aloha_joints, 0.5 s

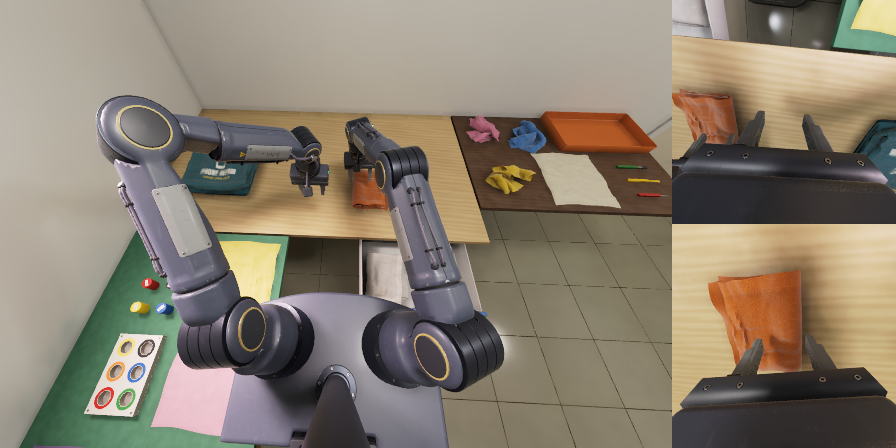R joints -19 81 -19 37 -7 70 18, 656 -62 844, 0 -12 -99, 0 99 -12, 61. L joints 6 46 30 97 124 -54 -127, 512 105 933, 14 0 -99, -1 100 0, 54. Torso joints 549. Base. Head 3 60. Camera 41 4 1545, 49 2 -87, 5 -100 0
[0.105, 0.794, 0.517, 1.689, 2.170, -0.947, -2.212, 0.49, -0.337, 1.421, -0.331, 0.642, -0.129, 1.217, 0.316, 0.55, 0.549, 0.000, 0.000, 0.000, 0.051, 1.052]

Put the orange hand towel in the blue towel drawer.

[0.105, 0.794, 0.517, 1.689, 2.170, -0.947, -2.213, 0.49, -0.327, 1.461, -0.330, 0.641, -0.129, 1.177, 0.324, 0.55, 0.549, 0.000, 0.000, 0.000, 0.054, 1.052]
